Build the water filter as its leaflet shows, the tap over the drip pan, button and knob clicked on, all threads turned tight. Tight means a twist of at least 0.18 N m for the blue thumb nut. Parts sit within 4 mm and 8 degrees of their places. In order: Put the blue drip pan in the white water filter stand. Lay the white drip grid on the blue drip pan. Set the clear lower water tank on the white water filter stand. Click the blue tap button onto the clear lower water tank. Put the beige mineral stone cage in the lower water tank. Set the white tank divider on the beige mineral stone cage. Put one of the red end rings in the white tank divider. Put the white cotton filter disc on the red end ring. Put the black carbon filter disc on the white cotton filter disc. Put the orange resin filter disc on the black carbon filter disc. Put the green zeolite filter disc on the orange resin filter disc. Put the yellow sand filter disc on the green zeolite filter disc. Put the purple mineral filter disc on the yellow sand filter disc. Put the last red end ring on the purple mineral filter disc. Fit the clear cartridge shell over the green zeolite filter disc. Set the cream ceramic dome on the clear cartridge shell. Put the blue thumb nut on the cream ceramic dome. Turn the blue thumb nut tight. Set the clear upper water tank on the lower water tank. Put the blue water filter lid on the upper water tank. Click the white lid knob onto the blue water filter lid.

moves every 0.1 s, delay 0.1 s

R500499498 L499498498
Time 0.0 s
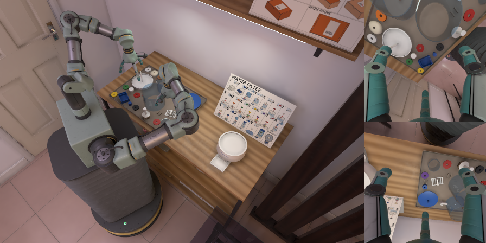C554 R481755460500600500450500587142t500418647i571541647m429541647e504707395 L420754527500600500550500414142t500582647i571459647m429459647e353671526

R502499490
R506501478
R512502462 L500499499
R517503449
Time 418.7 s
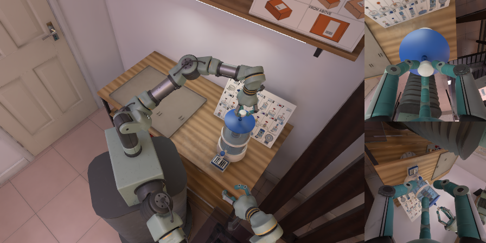C554 R550745331471564571476423560040t500472647i524514647m476514647e527729236 L571729425500600500591500459029t500524646i519490646m481489646e505679450

hold
hold
L498503501500500499500
L497508502501500498500
L497511502
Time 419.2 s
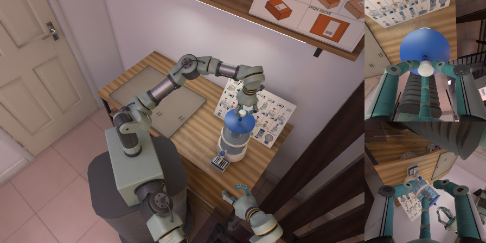C554 R550745331471564571476423560040t500472647i524514647m476514647e527729236 L571729425500600500591500459029t500524646i519490646m481489646e505679450

L497512502
L498511501
L498511500
hold
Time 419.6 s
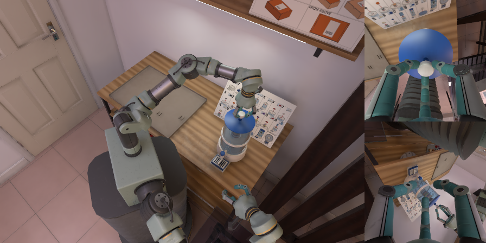C554 R550745331471564571476423560040t500472647i524514647m476514647e527729236 L570733426501600501591499459029t500524646i519490646m481489646e504681453

L498503500
hold
Lm516511492
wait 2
L498503501
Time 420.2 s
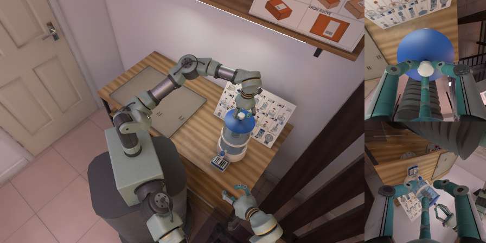C554 R550745331471564571476423560040t500472647i524514647m476514647e527729236 L570735426502600501591499459029t500524646i519490646m481489646e505682454

L498505501t500483493i481513489m519512490
L498508501t500481491i478515486m521513487
L498510501t500479490i476516485m524514486
L499513501m523514486
L499515501
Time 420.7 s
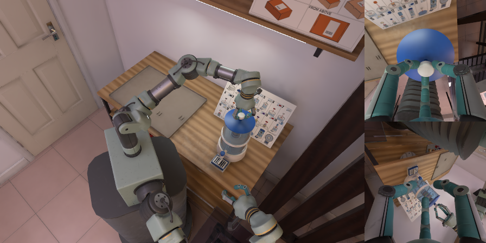C554 R550745331471564571476423560040t500472647i524514647m476514647e527729236 L570735426502600501591498459028t500524646i519490646m481489645e505683454

Lt500480491i474514484m524514486
L499514501500500501500
hold
L499513501
L499509501
L499504501
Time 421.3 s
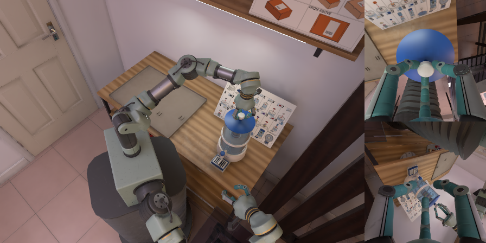C554 R550745331471564571476423560040t500472647i524514647m476514647e527730236 L570735426503600501591498459028t500523645i519490646m482489645e505683454

L499499501
L498496500
L498495500
hold
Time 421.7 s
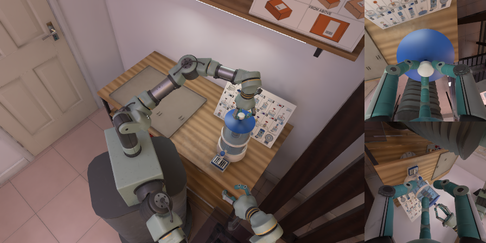C554 R550745331471564571476423560040t500472647i524514647m476514647e527730236 L570735426502600501591499459028t500523646i518490646m481489645e505683454

Lt500486494i481511489m518511490
Lt500487494i482511490m517510491
hold
hold
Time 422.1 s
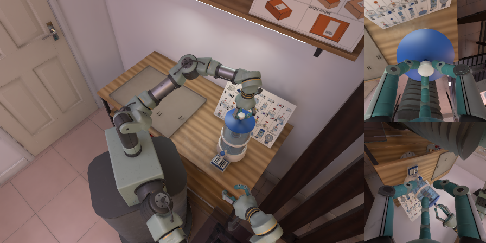C554 R550745331471564571476423560040t500472647i524514647m476514647e527729236 L570734426502600501591499459029t500524646i518490646m481489646e505682454

hold
L499501501
L499502501
hold
L498501501
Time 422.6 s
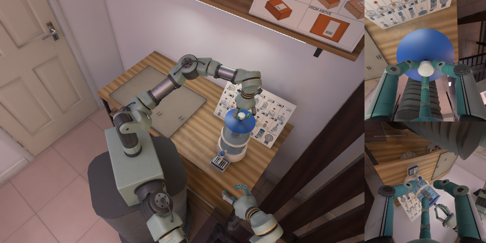C554 R550745331471564571476423560040t500472647i524514647m476514647e527729236 L570735426502600501591499459029t500524646i518490646m481489646e505682454

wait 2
Lt500489496i486508493m514507493
Lt500496499i495503498m505502498
Lt500501500i501500500m499500500
Lt500502500i502499500m498499500
Lt500503500i503498500m497499500
Lt500504500i503498500m497498500
Lt500513500i513492500m488493500
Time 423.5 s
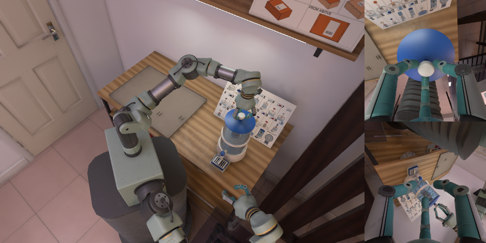C554 R550745331471564571476423560040t500472647i524514647m476514647e527729236 L570735426502600501591499459034t500527646i521489646m479488646e505683454

Lt500513500i513492500m487492500
Lt500509500m489494500
hold
L498496501
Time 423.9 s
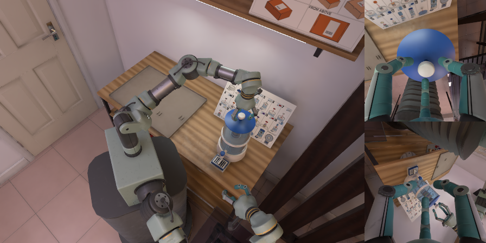C554 R550745331471564571476423560040t500472647i524514647m476514647e527729236 L570735426502600501591499459061t500540646i533481646m467481646e505683454

L498485501m499499500
L496472500
L485463499
L471463497
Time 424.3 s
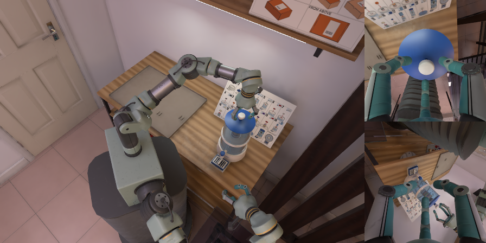C554 R550745331471564571476423560040t500472647i524514647m476514647e527729236 L570732426502600501591499459064t500540646i535480646m465480646e504681453

L453474496
L440485495
L433494495
L433496495
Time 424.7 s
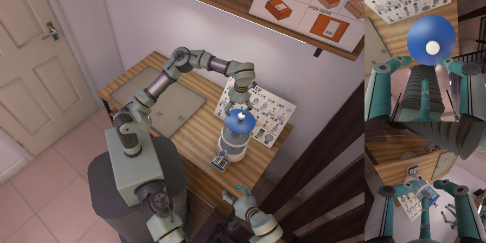C554 R550745331471564571476423560040t500472647i524514647m476514647e527729236 L558722424502600501591499459064t500540646i535480646m465480646e496674458

L442497495
L454498496
L472498497
L486499499
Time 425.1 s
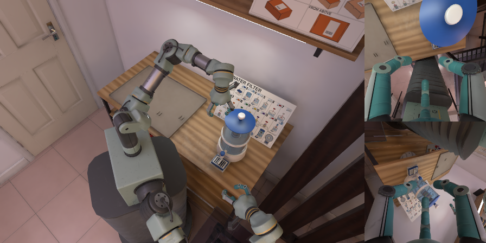C554 R550745331471564571476423560040t500472647i524514647m476514647e527729236 L539722422502600501591498459064t500540646i535480646m465480646e485672468

hold
hold
hold
hold
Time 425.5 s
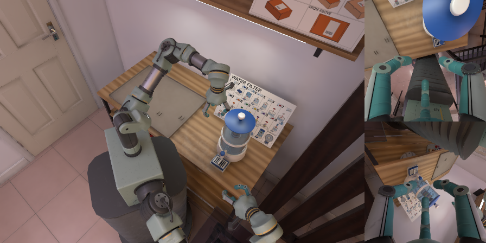C554 R550745331471564571476423560040t500472647i524514647m476514647e527729236 L536722422502600501591499459064t500540646i535480646m465480646e484672469

hold
hold
hold
hold
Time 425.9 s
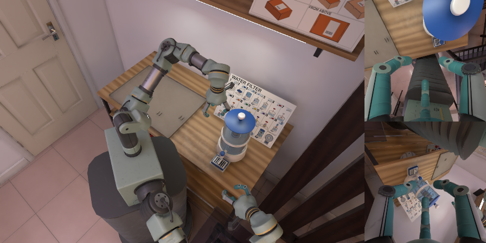C554 R550745331471564571476423560040t500472647i524514647m476514647e527729236 L536722422502600501591499459064t500540646i535480646m465480646e484672469

hold
hold
hold
hold
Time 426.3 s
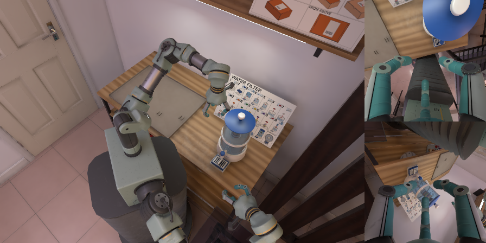C554 R550745331471564571476423560040t500472647i524514647m476514647e527729236 L536722422502600501591499459064t500540646i535480646m465480646e484672469

done
